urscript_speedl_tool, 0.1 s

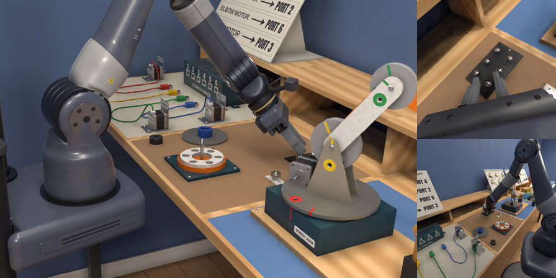R 229 529 1280, 66 74 -9, -13 0 -99, 30. Camera 573, 1 38 93, 100 -3 0

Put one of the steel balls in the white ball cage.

speedl(in_tool([-0.027, -0.001, 0.031, 0.00, 0.00, 0.00]), a=5)
rq_move(185)
